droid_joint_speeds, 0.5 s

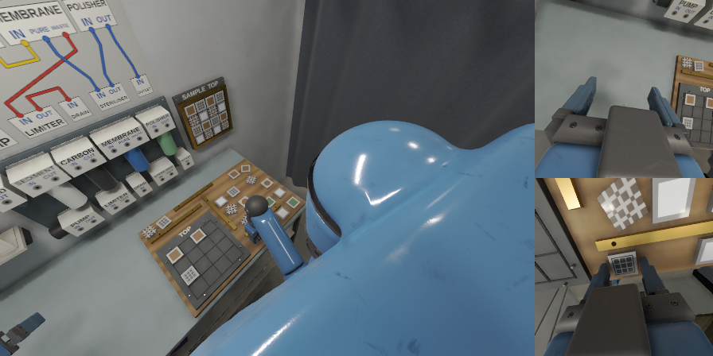R joints 13 -14 122 0 -108 -13, 333 -276 44, 0 0 -100, -1 -100 0, 56. L joints 22 7 137 14 -109 -13, 491 330 267, 60 0 -80, 0 -100 0, 94. Torso joints 740. Base. Camera 82 -56 820, 43 -46 -77, -73 -68 0

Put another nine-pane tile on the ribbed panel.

[0.00, -0.01, -0.04, 0.00, 0.04, 0.00, 0.83, 0.00, 0.00, 0.00, 0.00, 0.00, 0.00, 0.00, 0.000, 0.000, 0.000, 0.000]
